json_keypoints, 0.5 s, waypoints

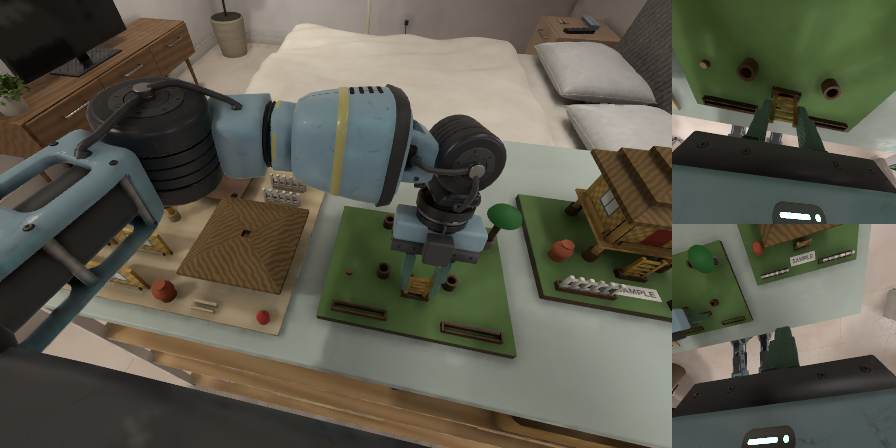R 421 -351 279, 0 -1 -100, -1 -100 1, 0. L 428 -68 59, -26 0 -96, 0 -100 0, 34. Base. Head 12 51. Camera 196 15 463, 61 13 -78, 20 -98 0
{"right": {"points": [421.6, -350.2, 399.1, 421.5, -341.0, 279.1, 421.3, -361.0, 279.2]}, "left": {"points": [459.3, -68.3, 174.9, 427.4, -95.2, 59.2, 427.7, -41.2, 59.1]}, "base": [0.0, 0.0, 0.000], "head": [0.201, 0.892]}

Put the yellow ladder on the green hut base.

{"right": {"points": [421.6, -350.2, 399.1, 421.5, -341.0, 279.0, 421.2, -361.0, 279.2]}, "left": {"points": [459.2, -68.3, 167.9, 427.4, -90.3, 52.2, 427.6, -46.2, 52.2]}, "base": [0.0, 0.2, 0.000]}
